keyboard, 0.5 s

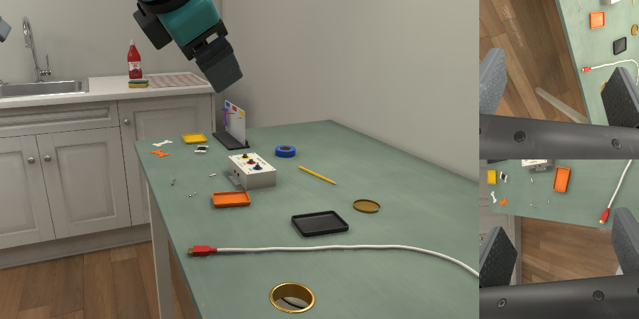R -42 44 513, 28 67 69, 48 52 -71, 94. L -437 46 693, 49 74 46, 87 -47 -17, 94. Camera 394, 0 35 94, 100 1 0

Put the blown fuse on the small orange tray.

R> d9 f34 w54 k6 q2 l3 x13
